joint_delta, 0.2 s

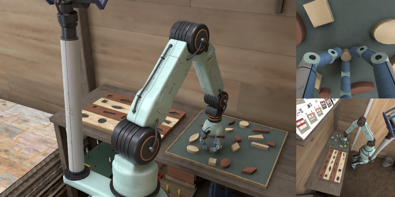R joints 12 32 115 3 25 -70, 417 -96 29, 0 -1 -100, 57 82 0, 18, tips 0 -16 148, 15 9 147, -16 9 148. Torso joints 286. Base. Camera -691 -475 904, 74 47 -48, 52 -85 -3

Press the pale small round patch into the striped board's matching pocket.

R500494501500505500484t500504498i495497497m505497497
